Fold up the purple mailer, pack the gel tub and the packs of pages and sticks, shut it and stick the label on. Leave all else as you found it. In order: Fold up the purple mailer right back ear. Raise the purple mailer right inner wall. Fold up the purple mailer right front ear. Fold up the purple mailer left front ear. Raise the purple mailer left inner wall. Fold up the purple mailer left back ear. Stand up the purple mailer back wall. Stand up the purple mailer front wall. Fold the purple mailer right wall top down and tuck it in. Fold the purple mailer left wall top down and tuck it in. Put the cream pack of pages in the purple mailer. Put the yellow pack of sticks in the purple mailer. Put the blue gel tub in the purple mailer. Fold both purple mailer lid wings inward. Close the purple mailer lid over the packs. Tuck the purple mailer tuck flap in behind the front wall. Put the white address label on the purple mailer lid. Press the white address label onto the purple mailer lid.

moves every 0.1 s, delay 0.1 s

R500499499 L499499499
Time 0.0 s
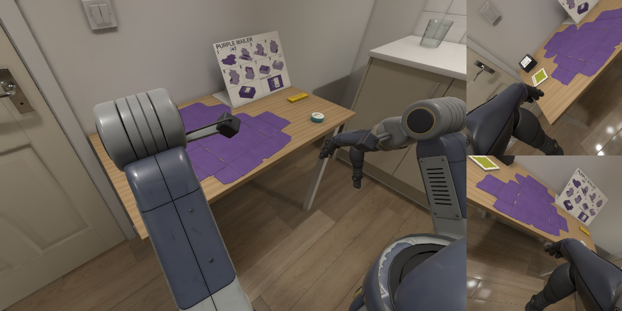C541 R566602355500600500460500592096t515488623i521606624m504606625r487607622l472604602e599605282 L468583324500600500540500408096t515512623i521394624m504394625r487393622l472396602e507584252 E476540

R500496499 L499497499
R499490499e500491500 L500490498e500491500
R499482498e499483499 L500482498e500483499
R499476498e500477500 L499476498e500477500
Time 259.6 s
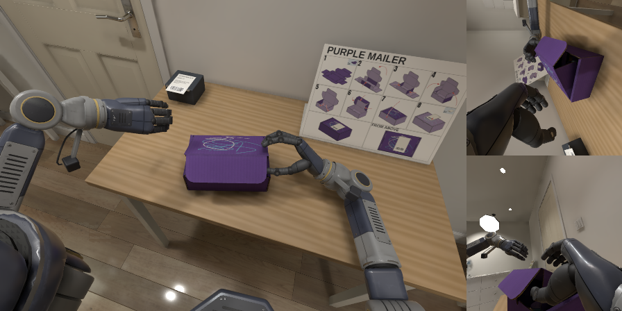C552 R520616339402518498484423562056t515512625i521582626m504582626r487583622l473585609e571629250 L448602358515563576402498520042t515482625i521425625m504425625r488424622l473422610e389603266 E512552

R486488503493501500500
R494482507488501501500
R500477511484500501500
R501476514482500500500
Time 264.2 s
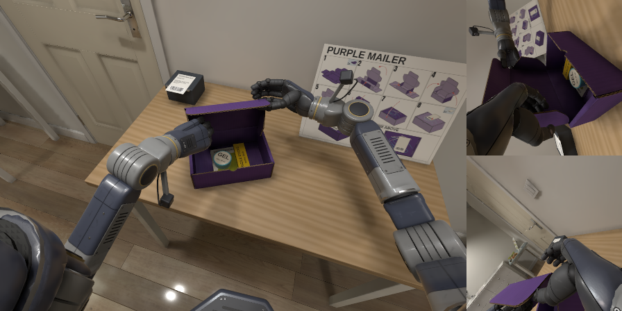C552 R516595372401508487487500599056t515511624i521582626m504582626r487583622l473585609e586607277 L471616357480557580404504473031t515476624i521429625m504430625r488429622l473427610e415627260 E512552

hold
Lt500497500i500504500m500504500r500504500l499503500
Rt501501500 Lt500496500i500505500m500505500r500505500l499504500
Lt500496500i500505500m500505500r500505500l500504500
Lt500496500i500505500m500505500r500505500l500506500
Lt500497500i500505500m500505500r500505500l500505500
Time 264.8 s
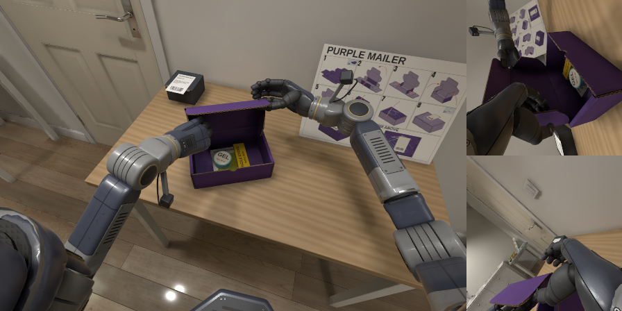C552 R516595372401508487487500599056t515511624i521582626m504582626r487583622l473585609e586607277 L471616357480557580404504473023t515473624i521434625m504435625r488434622l472430610e415627260 E512552

Lt500497500i500505500m500505500r500505500l500506500
Lt500497500i500505500m500505500r500505500l500506500
Lt500496500i500505500m500505500r500505500l500506500
Lt500496500i500505500m500505500r500505500l500506500
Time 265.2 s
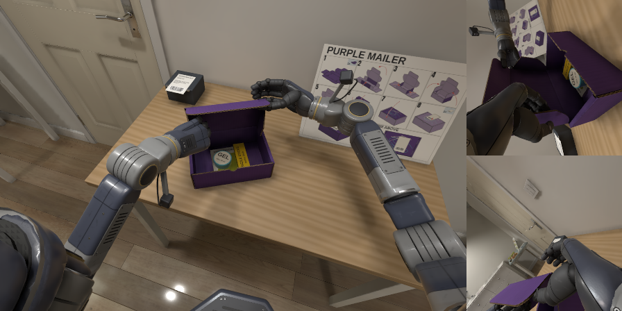C552 R516595372401508487487500599056t515511624i521582626m504582626r487583622l473585609e586607277 L471616357480557580404504473013t515469624i521440625m504441626r488440622l472438610e415627260 E512552

Lt500496500i500505500m500506500r500505500l500506500
Lt500496500i500506500m500506500r500505500l500505500
Lt500496500r500504500
Lm500501499
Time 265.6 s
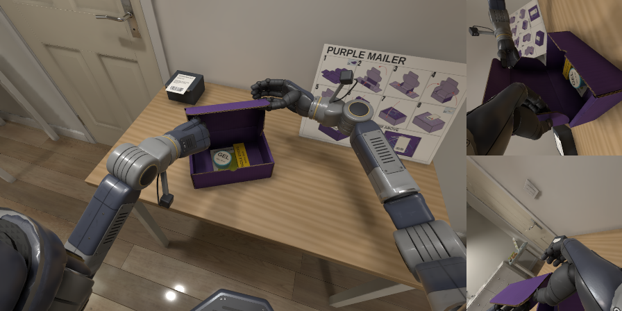C552 R516595372401508487487500599056t515511624i521582626m504582626r487583622l473585609e586607277 L471616357480557580404504473002t515464624i521446626m504448626r488446622l472445610e415627260 E512552

Lt500493498i499504498m500503498r500506500l500505499
Lt501486495i499507497m500505498r500505500
Lt502480492i499510496m501506497r500504498
Rt499500500 Li499510496r501504498
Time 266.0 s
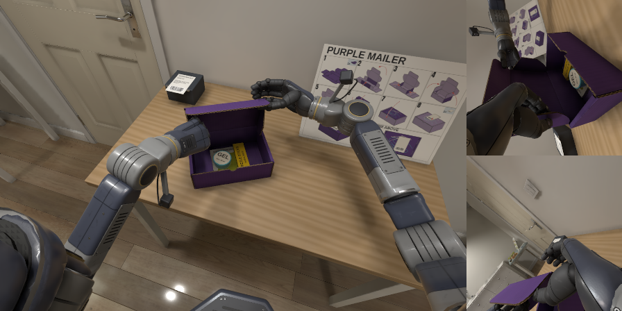C552 R516595372401508487487500599056t516512624i521582626m504582626r487583622l473585609e586607277 L471616356480557580404504473000t516462624i521449625m504449625r487450623l472450609e415627260 E512552

Lt502481492i499512495m501506497
Lt501481493
hold
hold
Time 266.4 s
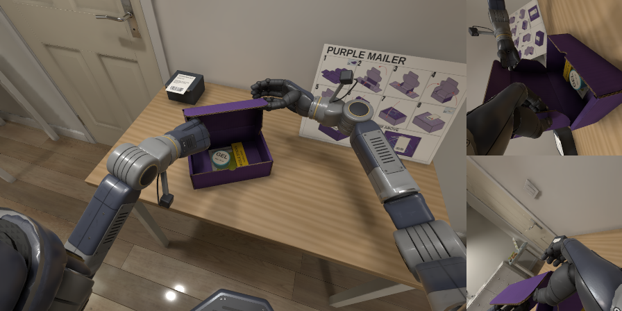C552 R516595372401508487487500599056t515511624i521582626m504582626r487583622l473585609e586607277 L471616357480557580404504473000t516462624i521448626m505450625r488451622l472451609e415627260 E512552

hold
R509502501t501505500i500495500m500495500r500495500l500493500
R518505502500501500500
R524506500499506499500t500505500i500495500m500495500r500495500l500494500
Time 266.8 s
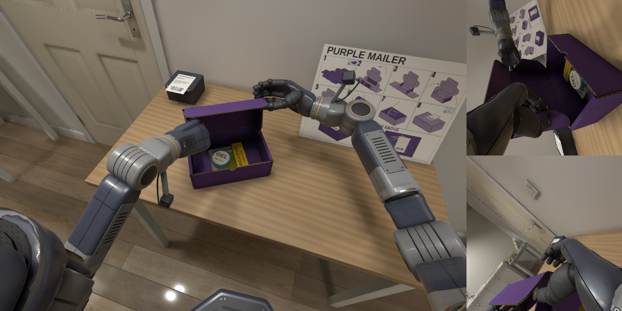C552 R518596372401508487487500599051t515514624i521580626m504579626r487580622l473581609e586607277 L471616357480557580404504473000t516462624i521448626m505450625r488451622l472451609e415627260 E512552

R525506497499511497500t500504500i500495500m500495500r500495500l500496500
R521506493498515496500t500504500
R515505489498517496500t500502500m500499500r500497500e515510471
R508505487498517496500t501510499i500494499m500497499e515508470
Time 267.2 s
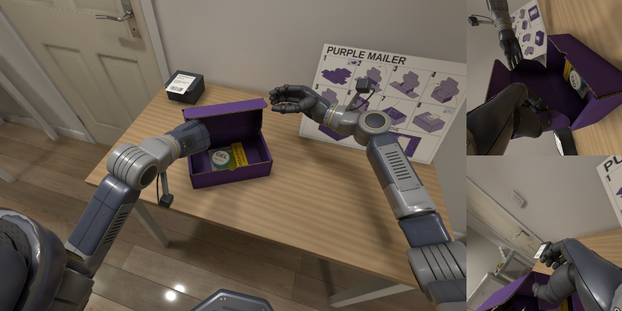C552 R528599371401512505505503600040t515519624i521574626m504574626r487575622l473576609e590611269 L471616357480557580404504473000t516462624i521448626m505450625r488451622l472451609e415627260 E512552

R504505486499517496500t500502500i500498500m500499500e514505473
R502504486499516496500t500499500i500501500e513503477
R501503486499515497500m500501500e508503480
R499503486499515497500e493514481
